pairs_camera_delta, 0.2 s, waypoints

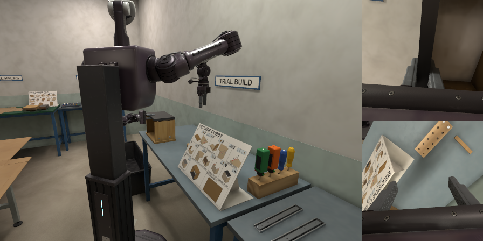R 138 -101 1182, 0 97 24, 36 -23 90, 90. L -241 -38 1612, 91 -10 39, 0 97 24, 16. Base. Camera 556, 0 -97 -24

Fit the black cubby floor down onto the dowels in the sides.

R: position x=+0 y=+0 z=+0 rotation rx=+0.1 ry=+0.0 rz=+0.0 | L: position x=+1 y=+1 z=-1 rotation rx=+0.3 ry=+0.0 rz=-0.7 grip=-16 | base forward=+0 left=+0 turn_left=+0.0
